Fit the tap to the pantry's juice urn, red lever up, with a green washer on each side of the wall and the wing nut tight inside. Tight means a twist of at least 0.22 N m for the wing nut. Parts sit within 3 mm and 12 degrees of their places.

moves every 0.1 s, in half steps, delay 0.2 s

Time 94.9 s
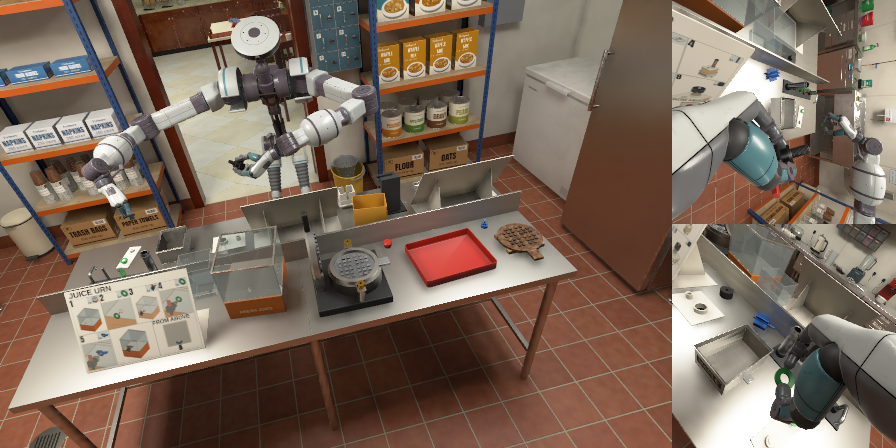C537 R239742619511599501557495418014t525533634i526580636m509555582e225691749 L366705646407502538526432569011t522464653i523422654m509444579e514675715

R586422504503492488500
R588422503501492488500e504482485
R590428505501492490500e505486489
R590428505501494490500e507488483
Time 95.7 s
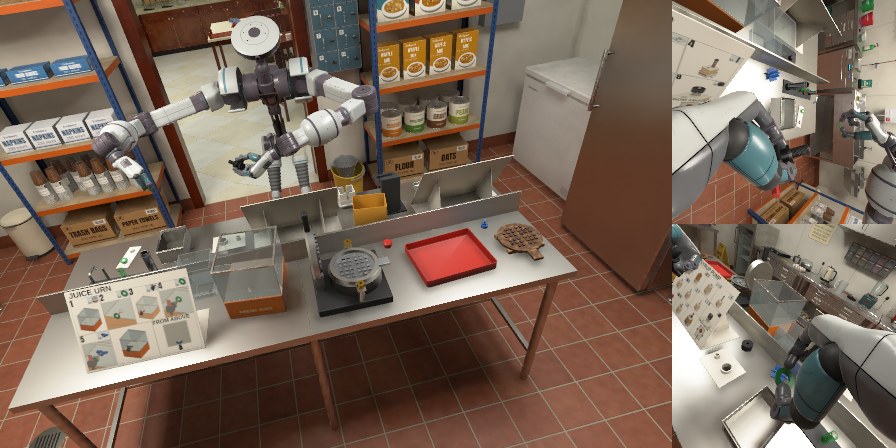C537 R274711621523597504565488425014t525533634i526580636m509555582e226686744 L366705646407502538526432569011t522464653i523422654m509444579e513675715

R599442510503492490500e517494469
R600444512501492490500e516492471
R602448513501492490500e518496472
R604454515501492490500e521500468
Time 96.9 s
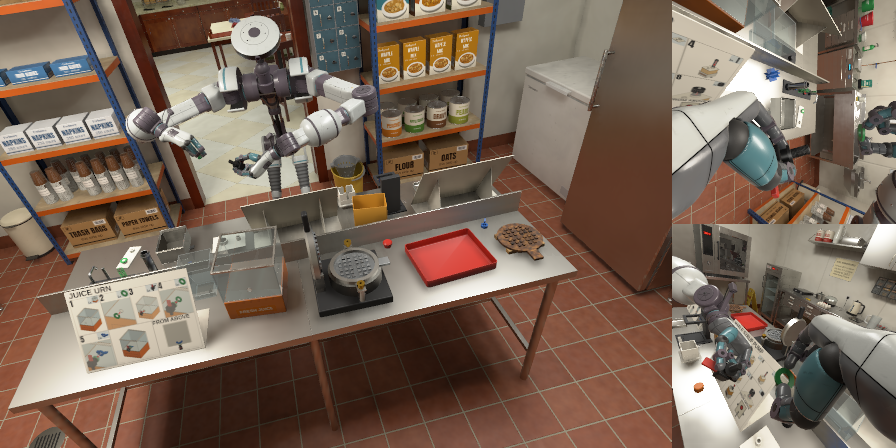C537 R338685631540591511572476435014t525533634i526580636m509555582e237686726 L366705646407502538526432569011t521464653i524422654m509444579e513675715

R549534526
R537536524
R524528517
R512516509e497500503
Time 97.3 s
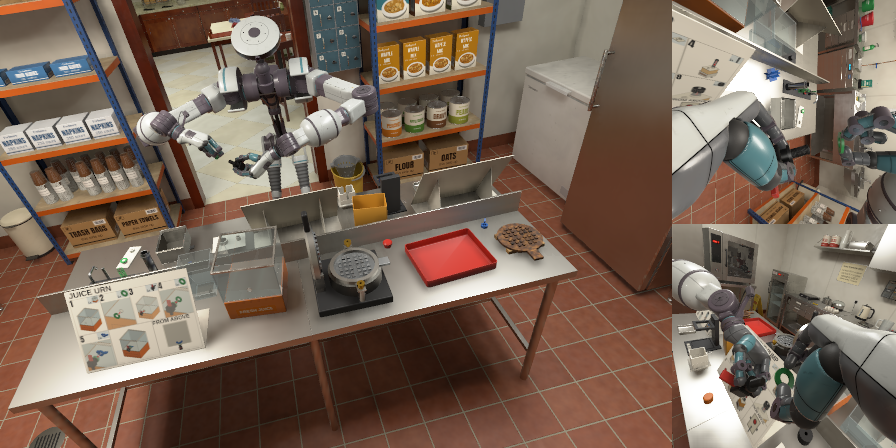C537 R352691637542590512573474437014t525533634i526580636m509555582e239690725 L366705646407502538526432569011t521464653i524422654m509444579e513675715

hold
hold
R500500500
hold
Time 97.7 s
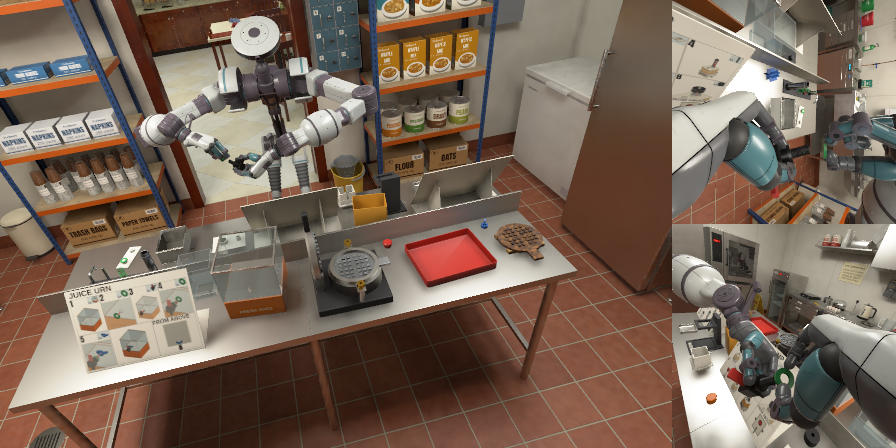C537 R355695640543590512573474437014t525533634i526580636m509555582e239691726 L366705646407502538526432569011t521464653i524422654m509444579e514675715

R506506502
R514512504
R517518507
R515516506 Lt502490498
R511514505
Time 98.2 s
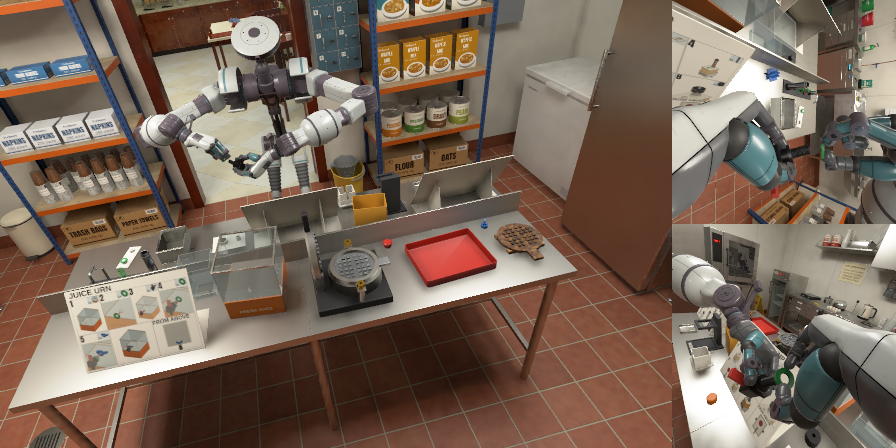C537 R356696640543590512573474437014t525533634i526580636m509555582e239692725 L365705646407502538526432569011t521464653i524422654m509444579e514675715

R509510505
R507510504
R505508503
R502506501
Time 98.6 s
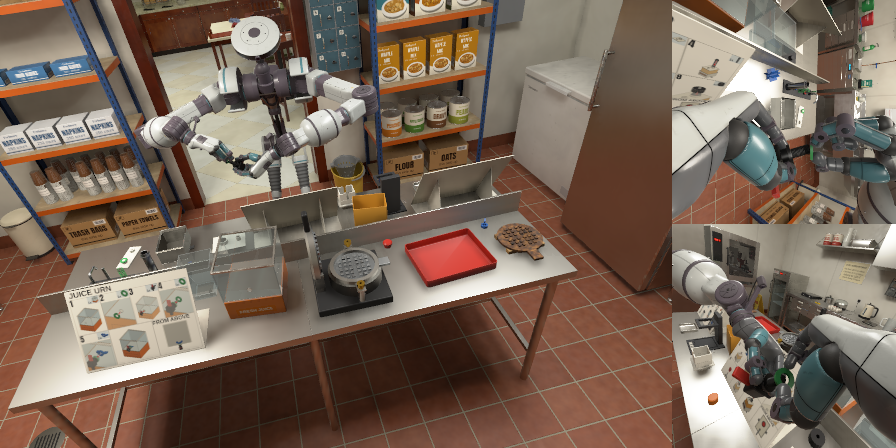C537 R359699641543590512573474437014t525533634i526580636m509555582e239693725 L366705646407502538526432569011t522464653i524422654m509444579e514675715

R501506498
R502506499
R504506501
R507508506t499502498i501496499
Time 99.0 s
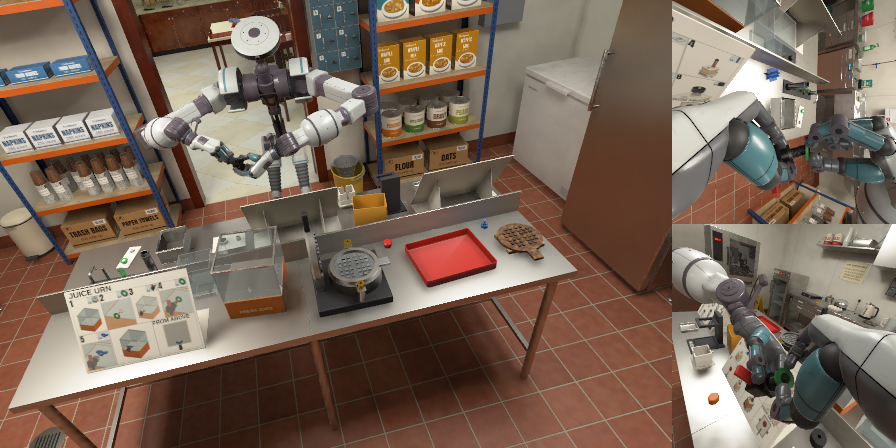C537 R360700641543590512573474437014t525533634i526580636m509555582e239694725 L366705646407502538526432569010t522464653i524422654m509444579e514675715

R509510506m500500502
R509510506t499501499i500496499
R509508506m500500503
hold
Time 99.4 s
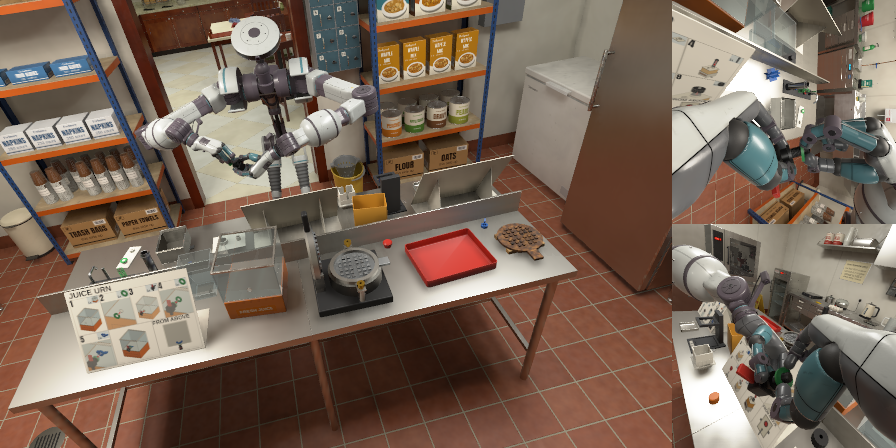C537 R361702642543590512573474437014t524533633i526580636m509555582e240694725 L365705646407502538526432569010t522464653i524422654m509444579e514675715

hold
hold
Ri501497499
Rt500501500i500499500
Rt500499500i500501500
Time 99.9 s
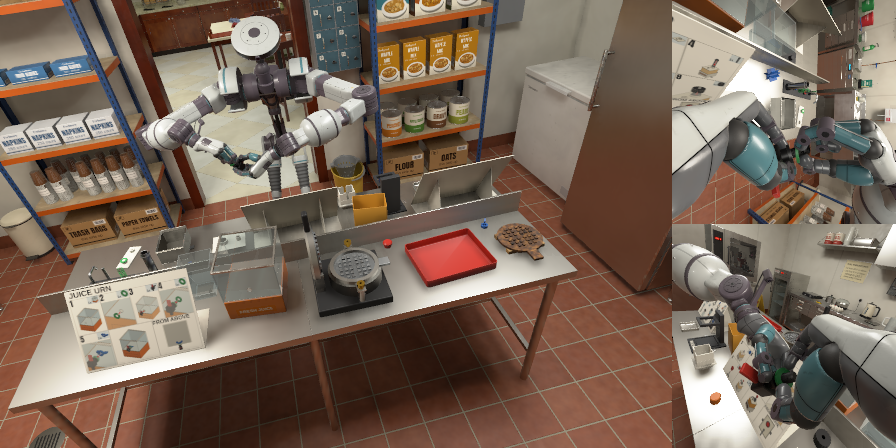C537 R362703643543590512573474437014t524533634i526580636m508555585e240695725 L366705646407502538526432569010t522464653i524422654m509444579e514675715

hold
Rt500498500i500502500
Rt500496500i499506500m500500503
Rt500493500i499508499m500499505
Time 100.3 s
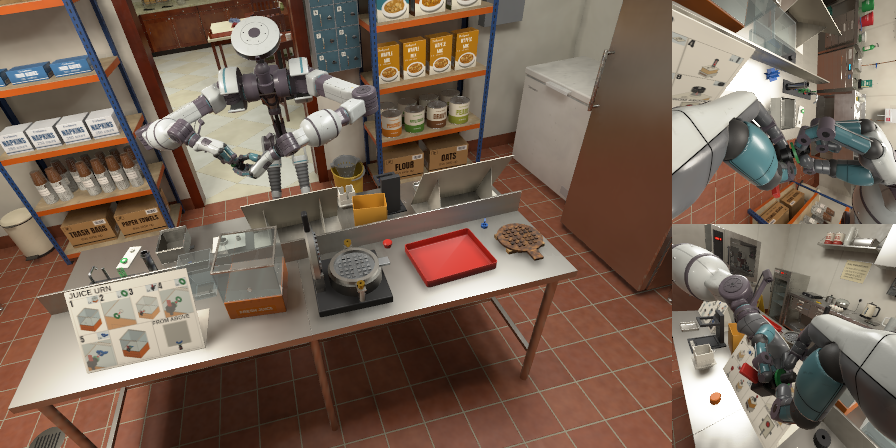C537 R362703643543590512573474437015t524532634i526581636m508555585e240695725 L366705646407502538526432569010t522464653i524422654m509444579e514675715

Rt500493501i499508499m500499506
Rt500496499m500500505
Rt500500499
hold
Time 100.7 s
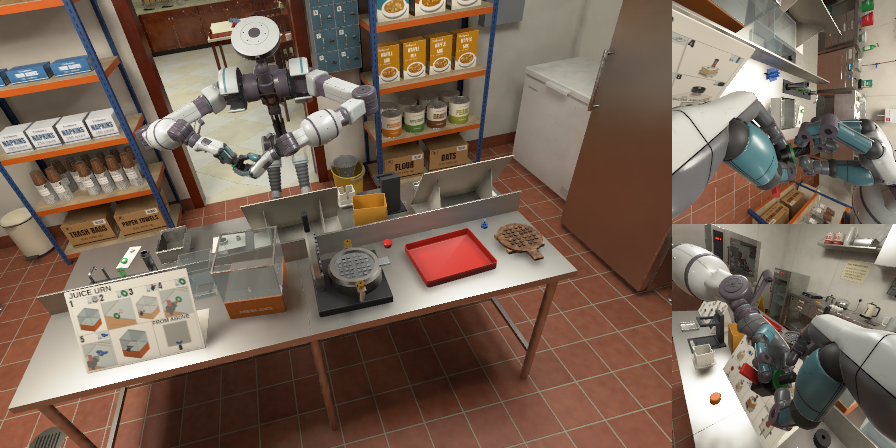C537 R362703643543590512573474437025t524525634i525589635m508554590e240695725 L366705646407502538526432569010t522464653i524422654m509444579e514675715

Rt500501500
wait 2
R493490494t500499500i500501500
R485480488
R476470483
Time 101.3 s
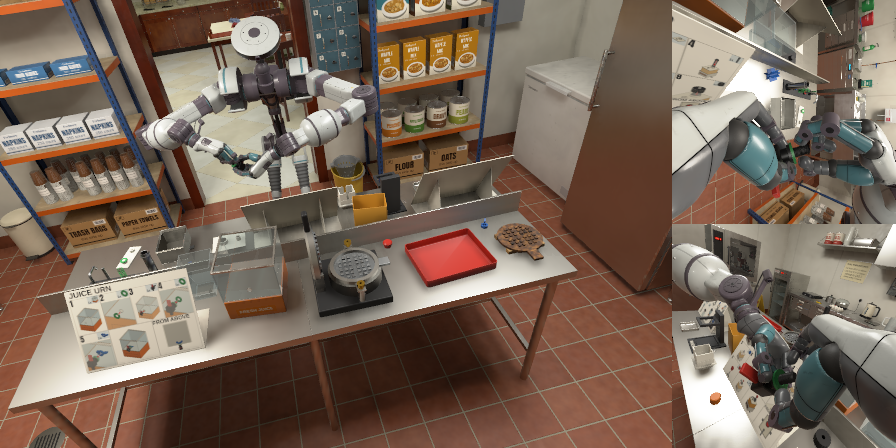C537 R362703643543590512573474437027t524525633i525591635m508554593e240695725 L366705646407502538526432569010t522464653i524422654m509444579e514675715

R470470480
R461466477499500502500e499480498
R450462472499500504500e496476499
R432462467498502508500e493474504
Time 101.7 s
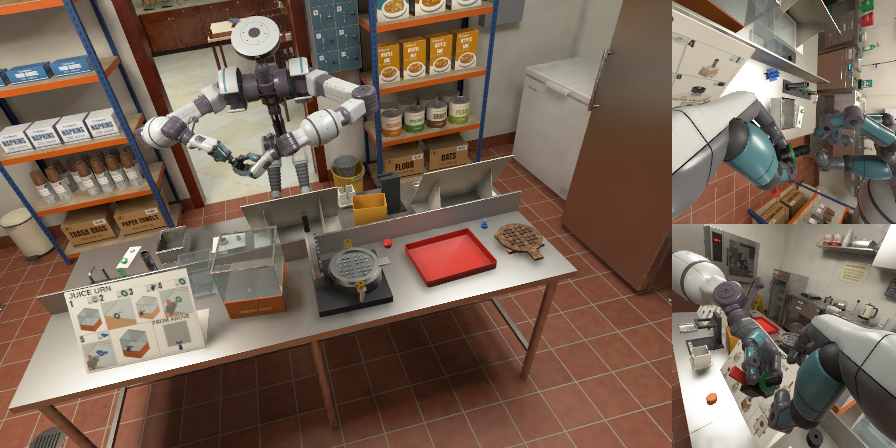C537 R357697639543590512573474437028t524524633i525592635m508554593e240693725 L366705646407502538526432569010t522464653i524422654m509444579e514675715

R418474466497506512500e489476510 L505500503502500499500
R405484466494508513500e483478518 L537502516511500499500
R401500469494506515500e479484525 L572506532519500497500
R399516475494506515500e475490531 L596508544524500494500t501489497i501511497
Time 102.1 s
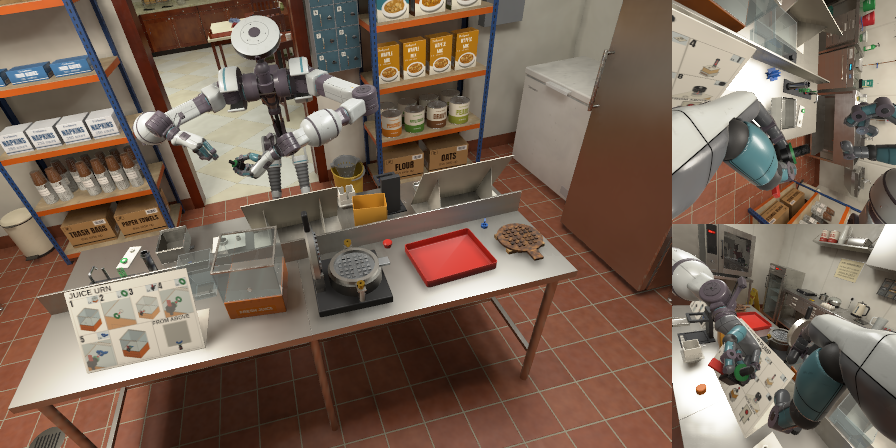C537 R342691632538592509573477436028t524524633i525592635m508554593e238688726 L366705646407502538526431568010t522464653i524422654m509444579e514675715

R400524479494506515500e474492535 L600504545524502494500t501487496i501514496
R399538483494506515500e473498540 L598508545526504495500t502484495i502516495
R399546483494506515500e475498539 L594506542526504495500t502482495i503519494
R399554483494508515500 L592506541526504495500t502480494i503521493
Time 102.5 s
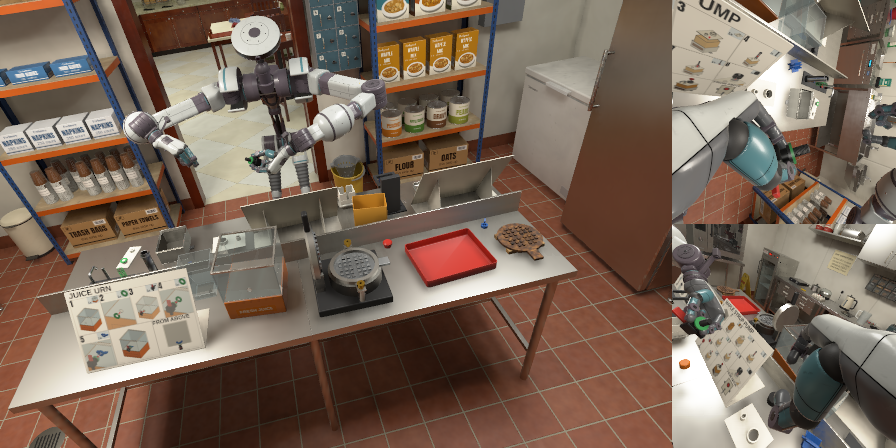C537 R321695627529596504572481434028t524524633i525592635m508554593e233686732 L385707655407499537523420556010t522463653i523422654m509444579e525673725

R404558487494508515500 L594508544526504495500t503478493i504524492
R408560490494506515500 L598508545526504495500i504523492e544494561
R409562490494506515500 L598506545526504495500e540490560
R412566489494506515500 L596506542526504495500e536492559
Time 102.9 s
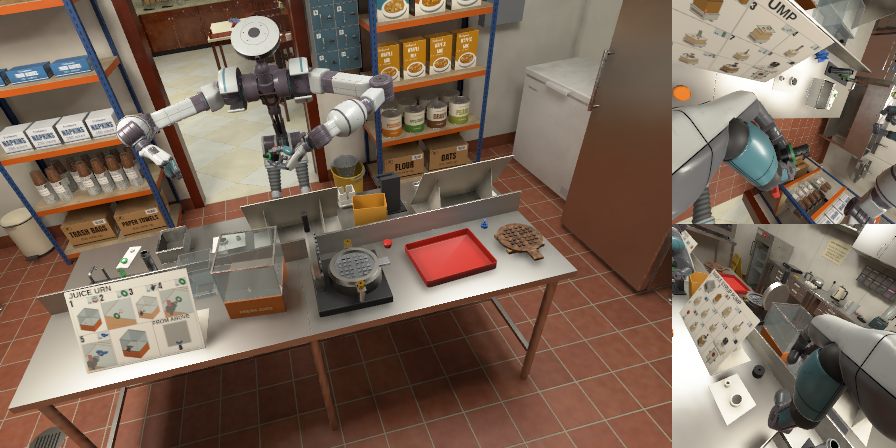C537 R301706624520598498571485431028t524524633i525592635m508554593e228686740 L404708663407495538521411540009t522463653i524423654m509444579e535673738

R412570487494508515500 L589506540524504496500e533496556
R413572485494508515500 L557504526515504498500
R414574487494506515500 L524504511
R413570483494506515500
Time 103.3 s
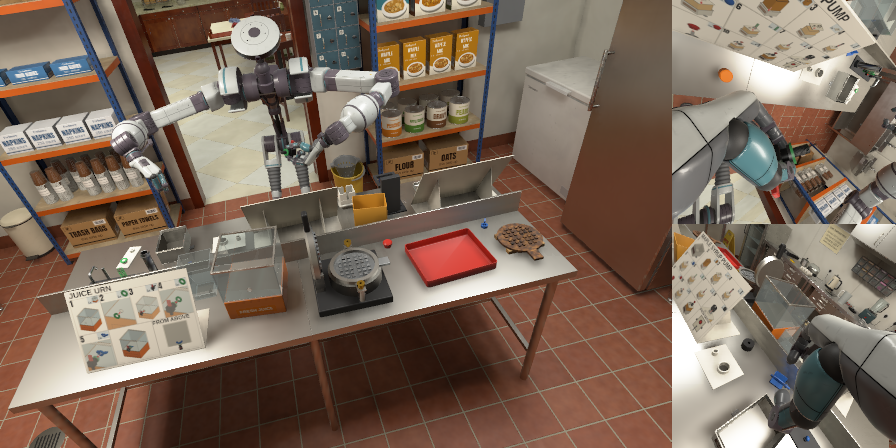C537 R282719621510599494569488428028t524524633i525592635m508554593e225687746 L422709672408491537518405524009t522463653i524423654m509444579e543671751

R415576484494506515500e493502517
R418576482494508515500
R420574483494508515500
R422576481494506515500
